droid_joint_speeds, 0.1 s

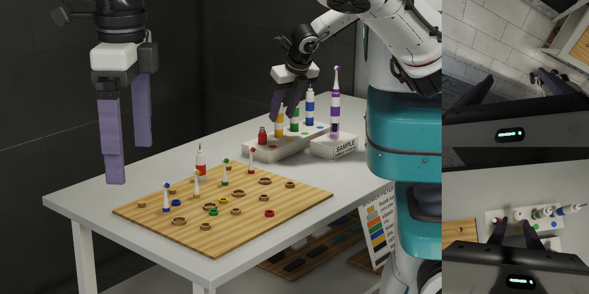R joints 52 98 -84 107 -124 49 -101, 352 -610 112, 26 -33 -91, -78 -63 0, 44. L joints -33 129 32 83 123 -87 13, 471 422 392, 0 0 -100, 0 -100 0, 128. Torso joints 389. Base. Camera 178 1340 769, 16 -92 -36, -99 -17 -2

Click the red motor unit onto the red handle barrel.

[0.10, -0.21, 0.29, 0.33, 0.08, 0.61, 0.21, 0.66, 0.00, 0.01, 0.00, 0.00, 0.00, 0.00, 0.00, 0.00, 0.000, 0.000, 0.000, 0.00]
